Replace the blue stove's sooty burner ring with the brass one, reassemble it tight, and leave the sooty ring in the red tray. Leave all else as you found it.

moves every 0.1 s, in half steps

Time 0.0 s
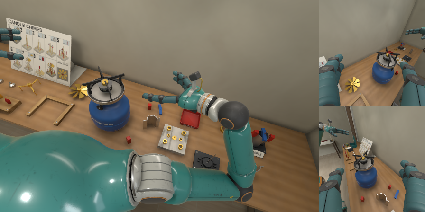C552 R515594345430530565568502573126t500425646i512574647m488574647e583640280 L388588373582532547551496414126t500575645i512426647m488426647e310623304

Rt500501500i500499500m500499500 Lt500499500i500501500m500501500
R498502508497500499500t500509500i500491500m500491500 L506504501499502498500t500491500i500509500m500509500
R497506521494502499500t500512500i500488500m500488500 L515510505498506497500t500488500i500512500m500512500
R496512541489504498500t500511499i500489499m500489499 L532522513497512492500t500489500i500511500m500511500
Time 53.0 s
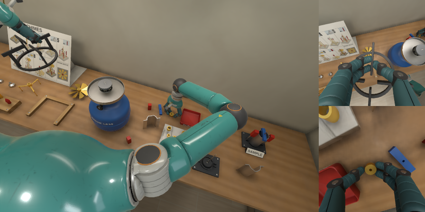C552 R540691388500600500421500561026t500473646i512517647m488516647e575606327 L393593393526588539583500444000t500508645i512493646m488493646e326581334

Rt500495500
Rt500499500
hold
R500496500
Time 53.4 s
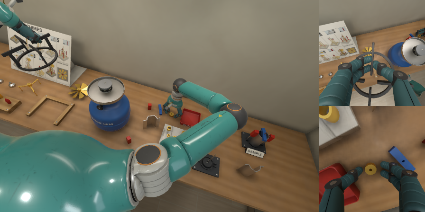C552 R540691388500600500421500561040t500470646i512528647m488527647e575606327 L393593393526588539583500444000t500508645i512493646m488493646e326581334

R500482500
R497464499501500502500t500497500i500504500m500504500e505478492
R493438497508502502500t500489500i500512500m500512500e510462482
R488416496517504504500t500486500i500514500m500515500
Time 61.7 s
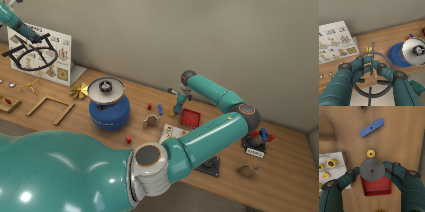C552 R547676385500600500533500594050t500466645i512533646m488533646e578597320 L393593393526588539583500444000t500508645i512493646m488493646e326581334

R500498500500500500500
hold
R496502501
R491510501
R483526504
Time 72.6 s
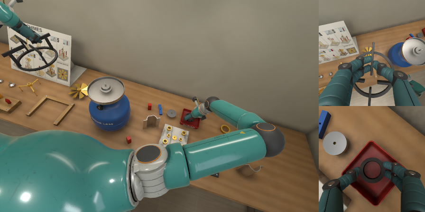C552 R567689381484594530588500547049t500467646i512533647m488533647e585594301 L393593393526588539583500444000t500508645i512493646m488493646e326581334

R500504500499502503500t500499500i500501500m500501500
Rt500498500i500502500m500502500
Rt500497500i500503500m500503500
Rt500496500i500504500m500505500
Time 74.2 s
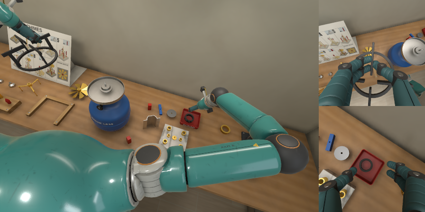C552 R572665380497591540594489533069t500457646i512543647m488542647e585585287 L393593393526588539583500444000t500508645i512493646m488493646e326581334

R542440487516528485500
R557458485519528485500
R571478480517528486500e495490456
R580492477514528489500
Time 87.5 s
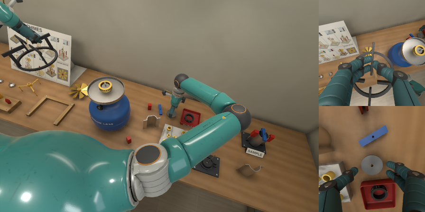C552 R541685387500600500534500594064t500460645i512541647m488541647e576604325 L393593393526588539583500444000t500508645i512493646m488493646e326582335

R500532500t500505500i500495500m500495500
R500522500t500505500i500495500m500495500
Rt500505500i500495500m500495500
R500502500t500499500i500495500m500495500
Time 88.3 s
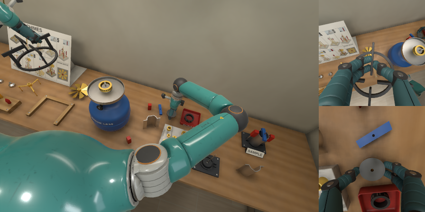C552 R541690387500600500534500594051t500466645i512534647m488534646e576607325 L393593393526588539583500444000t500508645i512493646m488493646e326582334

Rt500514497i500490498m500490498
Rt500514497i500489498m500489498
hold
hold
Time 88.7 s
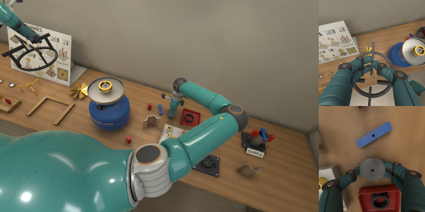C552 R541690387500600500534500594050t500467645i512534647m488534646e576607325 L393593393526588539583500444000t500508645i512493646m488493646e326582334

hold
hold
hold
hold
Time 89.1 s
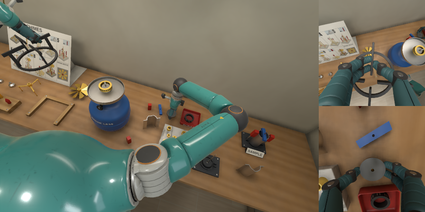C552 R541690387500600500534500594050t500467645i512534647m488534646e576607325 L393593393526588539583500444000t500508645i512493646m488493646e326582334

R500498500
R500486500
R500472500
R499454498503498501500e503472493
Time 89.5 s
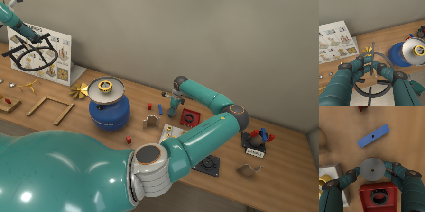C552 R540686387500600500534500594050t500467645i512534647m488534646e576606325 L393593393526588539583500444000t500508645i512493646m488493646e326582335

R496442498504494499500
R491436497511486498500
R487438494517480496500
R484438494520476494500
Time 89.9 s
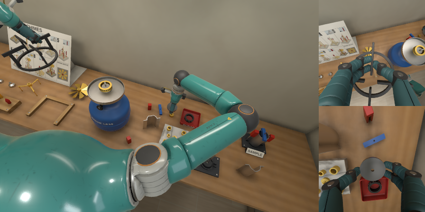C552 R538672386502599510523490597050t500467645i512534647m488534646e578599321 L393593393526588539583500444000t500508645i512493646m488493646e325581334

R481438493523472495500
R480440494523472495500
R477440494523472495500
R474442493523472495500
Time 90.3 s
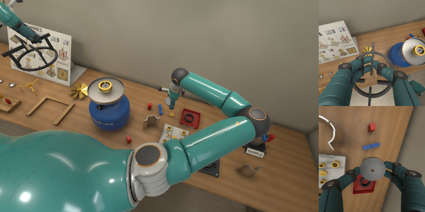C552 R534659386502596527501473596050t500467645i512534647m488534646e580593314 L393593393526588539583500444000t500508645i512493646m488493646e325581334

R471444492523472495500
R468446492523470495500
R466448491523472495500
R463448491523472495500
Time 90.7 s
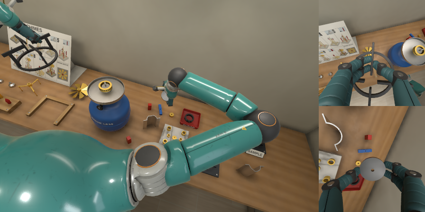C552 R527648385499590544480457588050t500467645i512534647m488534646e582589309 L393593393526588539583500444000t500508645i512493646m488493646e325581334

R461450492523470495500
R460450490520470494500
R458450491516472495500
R457448492511470495500
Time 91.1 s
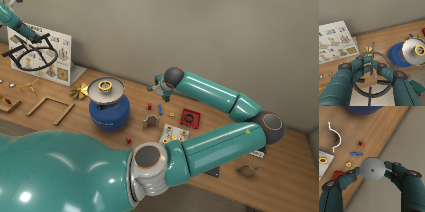C552 R518637383492583555460447575050t500467645i512534647m488534646e582587306 L393593393526588539583500444000t500508645i512493646m488493646e325581334

R457448492505470492500
R455446493499470491500e488486525
R455446493495470489500e481480534
R453446494490470488500e474482548
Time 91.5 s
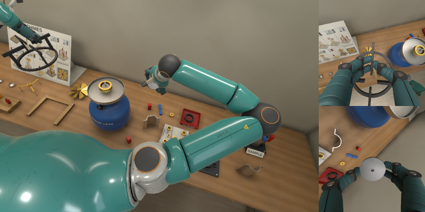C552 R508625382486585551440452564050t500467645i512534647m488533646e580584311 L393593393526588539583500444000t500508645i512493646m488493646e326582334

R452448496487470487500
R451456494484468487500
R448464493484468487500
R441472493486470485500
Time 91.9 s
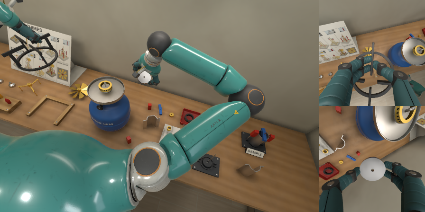C552 R497617380485592536422466552050t500467645i512534647m488533646e572581324 L393593393526588539583500444000t500508645i512493646m488493646e326581334

R438480493486470485500
R435490492484470487500
R432498491485470488500
R430502491485470488500e430490557
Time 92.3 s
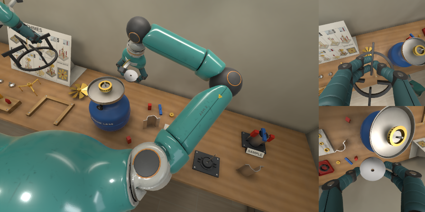C552 R482615378487597522409480536050t500467645i512534647m488533646e559579338 L393593393526588539583500444000t500508645i512493646m488493646e326581334

R427502490486470485500e423488555
R427502490486470485500e418488551
R427504490484470487500e417490545
R430504491485470488500
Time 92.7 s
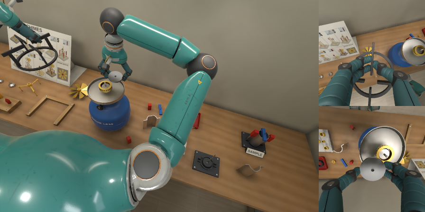C552 R466616376494599508402493516050t500467645i512534647m488534646e542576349 L393593393526588539583500444000t500508645i512493646m488493646e326581334

R431506490487470487500
R445502493489476490500
R463502495493484493500
R483500496
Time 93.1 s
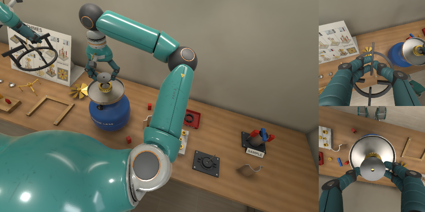C552 R456617375500600500400500500050t500467645i512534647m488534646e527576355 L393593393526588539583500444000t500508645i512493646m488493646e326581334

R496500498500498500500
hold
hold
R500506500
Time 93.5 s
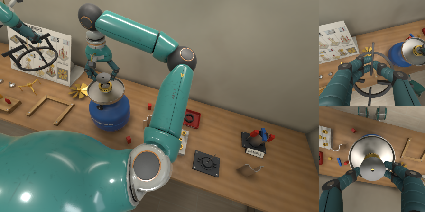C552 R456617374500600500400500500050t500467645i512534647m488534646e526576355 L393593393526588539583500444000t500508645i512493646m488493646e326581334

R503514501
R504520499
R504522499
R503520501
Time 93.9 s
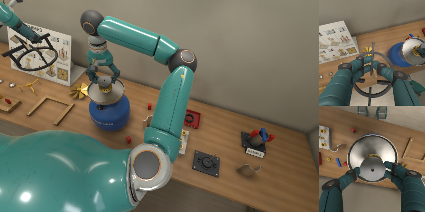C552 R457622375500600500400500500050t500467645i512534647m488534646e528578356 L393593393526588539583500444000t500508645i512493646m488493646e326581334

R502516499
R500516500
R502518499
R502516499
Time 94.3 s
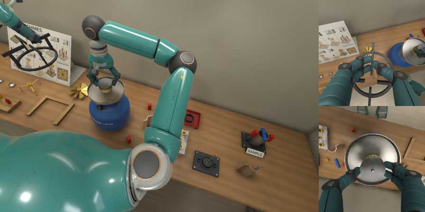C552 R457625375500600500400500500050t500467645i512534647m488534646e528580356 L393593393526588539583500444000t500508645i512493646m488493646e326581334

R502512499t500510499i500491499m500491499
R502508499t500503500i500497500m500497500
R502504499500502500500t500499500i500501500m500501500
Rt500498500i500502500m500502500
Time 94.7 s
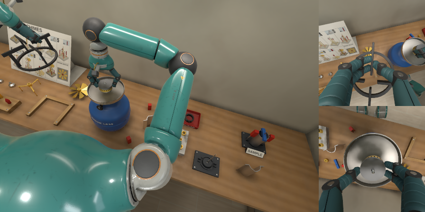C552 R457626375500600500400500501053t500466646i512536647m488535647e528581357 L393593393526588539583500444000t500508645i512493646m488493646e326581334

Rt500497500i500503500m500503500
Rt500496500i500504500m500504500
Rt500493500i500507500m500507500
Rt500494500i500504500m500505500
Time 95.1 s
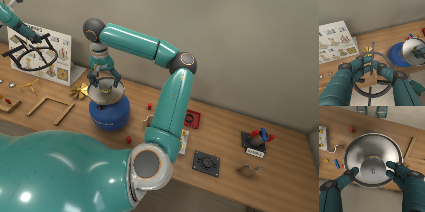C552 R457627375500600500400500501064t500460646i512541647m488541647e529581357 L393593393526588539583500444000t500508645i512493646m488493646e326581334

hold
R500496500t500498500
R500484500
R502470499
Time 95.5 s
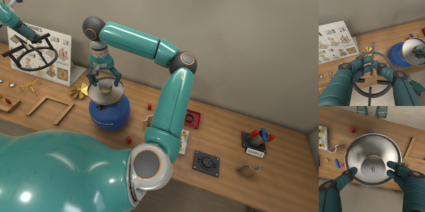C552 R457624375500600500400500501068t500457646i512542647m488542647e528581356 L393593393526588539583500444000t500508645i512493646m488493646e326581334

R510456501503500501500e503474491
R525450503506500501500t500504500i500496500m500496500e518468484
R557462506516500502500t500512500i500488500m500488500
R588482510524498504500t500512500i500488500m500488500
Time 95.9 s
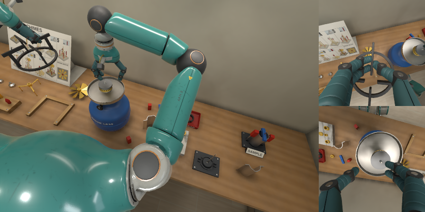C552 R465616376499600509400499501054t500464646i512535647m488536647e534576353 L393593393526588539583500444000t500508645i512493646m488493646e326581334

R604492513527498504500t500511500i500488500m500488500
R606494512528498506500t500503499i500497499m500498499
R601496513529498505500t500508498i500494499m500494499
R599502512528498503500t500502500i500499500m500499500e595508422
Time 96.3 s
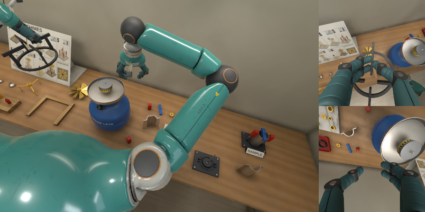C552 R488615379495595530400495499037t500473645i512527646m488528646e557578340 L393593393526588539583500444000t500508645i512493646m488493646e326581334

R593516511528500503500t500505499i500495499m500495499
R588532510527500504500t500499501i500499501m500499501
R580550510527498504500t500503500i500497500m500497500
R575566509527498504500t500498501i500501501m500500501
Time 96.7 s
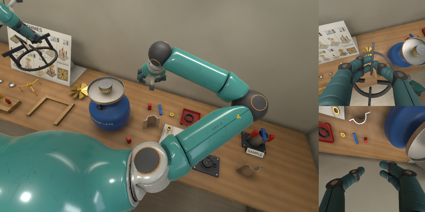C552 R506623382492587548400493497033t500475645i512525647m488525646e574583321 L393593393526588539583500444000t500508645i512493646m488493646e326581334

R566572507519496504500i500501500
R565576508510494501500
R564576511499494498500
R563574512490492495500
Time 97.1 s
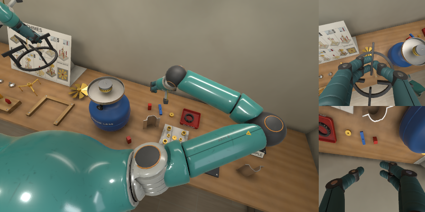C552 R520639384490585552401493492036t500473646i512526647m488526647e582587305 L393593393526588539583500444000t500508645i512493646m488493646e326581334

R563574512477490491500
R558574512472488490500
R551578512469486489500
R544580509467486490500
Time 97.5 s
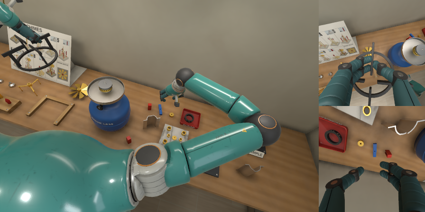C552 R532656385492595532401497483036t500473646i512526647m488526647e583591307 L393593393526588539583500444000t500508645i512493646m488493646e326581334

R537584509466486489500e485528550
R532586508468488487500
R527584509471488488500
R523578506475488490500
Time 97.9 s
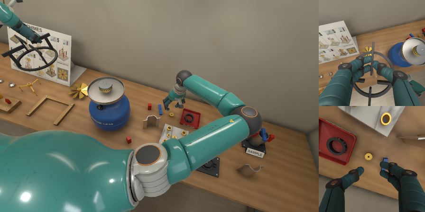C552 R539675386497600508403499474036t500473646i512526647m488526647e579598318 L393593393526588539583500444000t500508645i512493646m488493646e326581334

R515558505481492493500
R508534502488496496500
R504514499
R502504499499500498500
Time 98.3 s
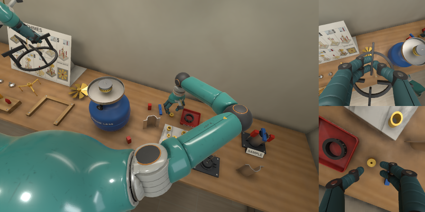C552 R541681387499600500404499471036t500473646i512526647m488526647e577603324 L393593393526588539583500444000t500508645i512493646m488493646e326581334

hold
hold
hold
hold
R500514500t500502500i500498500m500498500
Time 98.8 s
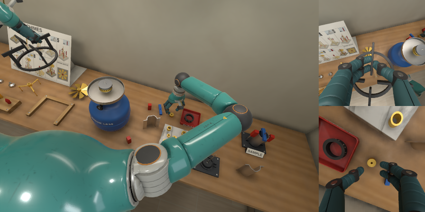C552 R541682387500600500404500471036t500473646i512526647m488526647e576603324 L393593393526588539583500444000t500508645i512493646m488493646e326581334

R500528500t500506499i500495499m500495499
R499538498t500503499i500498499m500498499
R501540497t500506498i500495499m500494499
R501534497t500504501i500496501m500496501
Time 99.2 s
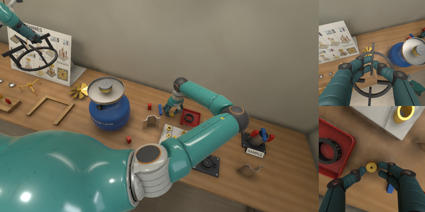C552 R541690386500600500404500472025t500479644i512522646m488521646e576607325 L393593393526588539583500444000t500508645i512493646m488493646e326581334

R502524499t500502501i500497501m500496501
R500512500t500497501i500496500m500496500e498498504
Ri500495500m500494500
hold
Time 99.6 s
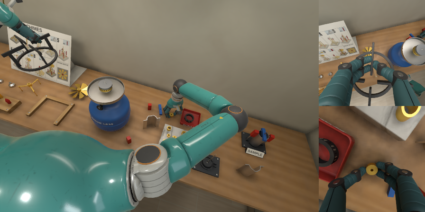C552 R540691386500600500404500471021t500478645i512517646m488516647e576607325 L393593393526588539583500444000t500508645i512493646m488493646e326582334

Ri500496500m500495500
Ri500495500m500495500
Ri500495500m500494500
Ri500495500
Rt500503499i500498499m500498499
Rt500509498i500496498m500496498
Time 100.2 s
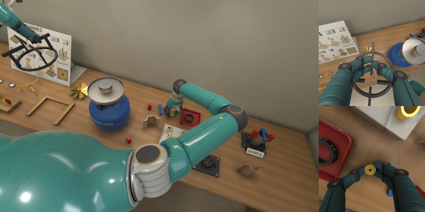C552 R540691386500600500404500471019t500476645i512513647m488512647e576607325 L393593393526588539583500444000t500508645i512493646m488493646e326582334

Rt500514495i500493496m500492496
R502502499i500492496m500491496
R500490500t500513496i500491497
R500474500m500491496
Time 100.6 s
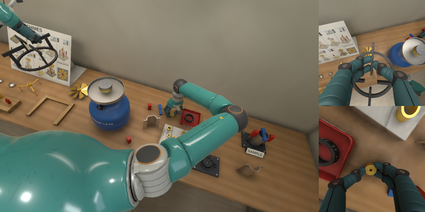C552 R541690386500600500404500472016t500479645i512513646m488511646e576607325 L393593393526588539583500444000t500508645i512493646m488493646e326582334

R498454501503498501500
R496442498504494499500i500490496
R492436495511486498500
R488434496517480496500
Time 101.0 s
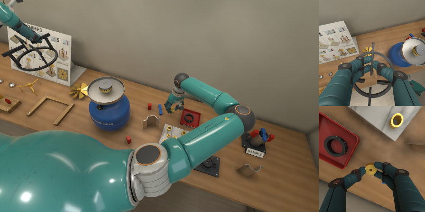C552 R540678386501600506406503465016t500479645i512513646m488512646e577602322 L393593393526588539583500444000t500508645i512493646m488493646e326582334

R482434495520474494500
R481434496522472493500
R480436494523472495500
R478438493523472495500
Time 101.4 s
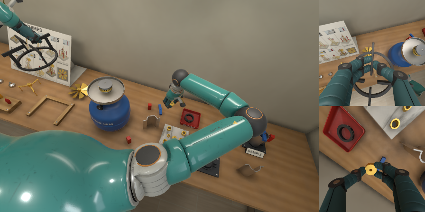C552 R535664386503597523416514448016t500479645i512513646m488511646e580596316 L393593393526588539583500444000t500508645i512493646m488493646e326582334

R476440492524470494500
R473442491523470495500
R468442492523472495500
R467444493523472495500
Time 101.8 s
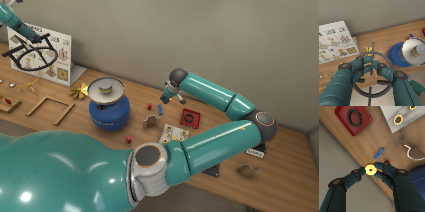C552 R529651384501592540430529435016t500479645i512513646m488511646e582591310 L393593393526588539583500444000t500508645i512493646m488493646e326582334

R464448492523472495500
R460450490523472495500
R458448491521470496500
R457448492516470495500e499478491
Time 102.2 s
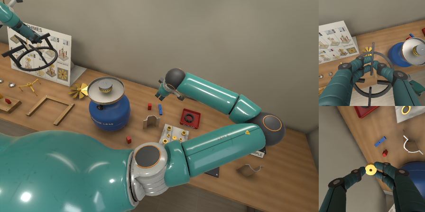C552 R520640383494584553446542427016t500479645i512513646m488511646e582588306 L393593393526588539583500444000t500508645i512493646m488493646e326582334

R457450492510470493500e495482503
R455448493505470492500
R457448492499470491500
R455446493495470489500
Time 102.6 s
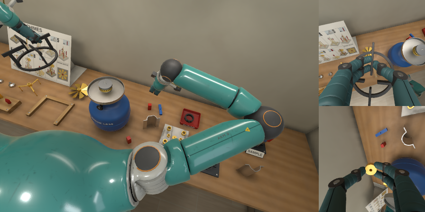C552 R511628382487584553467547418016t500479645i512513646m488511646e581585308 L393593393526588539583500444000t500508645i512493646m488493646e326581334

R453446494490470488500
R452448496487468487500
R449454495484468487500
R446464494484470487500
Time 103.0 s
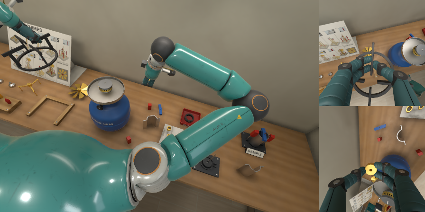C552 R501619380485589542489541409016t500479645i512513646m488511646e574582321 L393593393526588539583500444000t500508645i512493646m488493646e326581334

R441472493486470485500e450480563
R438478493486468485500
R435488492484468487500
R432496491485470488500
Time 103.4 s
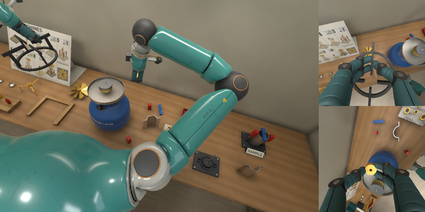C552 R486615378486596526517528406016t500479645i512513646m488511646e563579335 L393593393526588539583500444000t500508645i512493646m488493646e326582334

R430500491487470487500
R427500490486470485500
R428502492484470487500e418488551
R427504490484470487500e417490545
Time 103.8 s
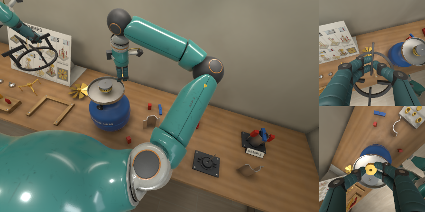C552 R471615376492599512541514410016t500479645i512513646m488511646e547577347 L393593393526588539583500444000t500508645i512493646m488493646e326581334

R428502492487470487500e414492539
R432502491487470487500e415496534
R445500493489476490500e431496523
R462502493491484494500e454498513
